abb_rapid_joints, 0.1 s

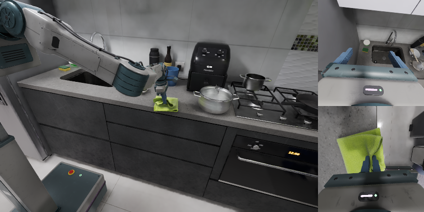R joints -12 69 94 55 -75 95, 432 -661 946, 9 -21 -97, -100 -4 -9, 8. L joints 33 137 125 118 -47 33, 426 390 1566, 82 0 -58, 0 -100 0, 110. Torso joints 874. Camera -368 -835 1411, 82 22 -52, 28 -96 3
T_ROB_R: MoveAbsJ [-12.2,68.8,94.1,55.3,-74.8,95.0], vmax, fine, tool0;
T_ROB_R: g_MoveTo 8.3;
T_ROB_L: MoveAbsJ [33.4,136.7,125.1,118.2,-46.6,32.8], vmax, fine, tool0;
T_ROB_L: g_MoveTo 110.0;
Set_torso [873.6];

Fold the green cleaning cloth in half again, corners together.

T_ROB_R: MoveAbsJ [-12.1,67.2,93.3,53.8,-74.7,94.5], vmax, fine, tool0;
T_ROB_R: g_MoveTo 4.0;
T_ROB_L: MoveAbsJ [33.5,136.7,125.1,118.2,-46.7,32.9], vmax, fine, tool0;
